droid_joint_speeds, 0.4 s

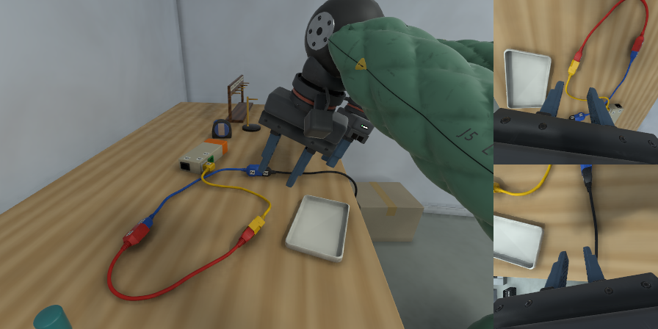R joints 92 30 -92 105 71 -72 59, 809 32 69, 37 19 -91, 34 -94 -5, 26. L joints 71 43 -52 96 66 -98 128, 896 274 149, 34 -7 -94, 94 -7 34, 40. Torso joints 515. Camera 837 643 351, 26 -85 -46, -96 -29 -1

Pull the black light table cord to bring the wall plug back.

[0.03, 0.04, -0.07, 0.14, -0.01, -0.31, 0.58, 0.76, -0.01, 0.00, 0.00, 0.00, 0.00, 0.01, 0.00, 0.64, 0.005]
